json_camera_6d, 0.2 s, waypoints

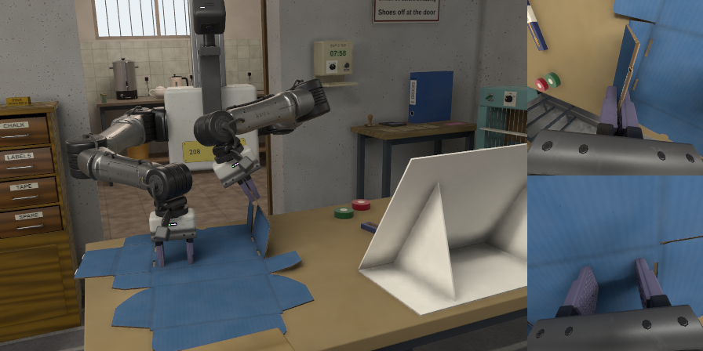R -192 180 1023, 3 97 24, -98 8 -17, 50. L -26 42 1073, 47 83 30, -86 50 -5, 2. Base. Camera 431, -3 -97 -24
{"right": {"position": [-0.192, 0.180, 1.023], "rotation": [0.181, 0.230, -0.956, -0.983, 0.077, -0.168], "gripper": 0.050}, "left": {"position": [-0.026, 0.042, 1.073], "rotation": [0.187, 0.234, -0.954, -0.865, 0.500, -0.047], "gripper": 0.002}, "base": [0.000, 0.000, 0.000]}

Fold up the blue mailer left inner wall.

{"right": {"position": [-0.193, 0.191, 1.028], "rotation": [0.185, 0.230, -0.955, -0.982, 0.077, -0.172], "gripper": 0.050}, "left": {"position": [-0.034, 0.044, 1.073], "rotation": [0.186, 0.229, -0.955, -0.856, 0.514, -0.043], "gripper": 0.000}, "base": [0.000, 0.000, 0.000]}
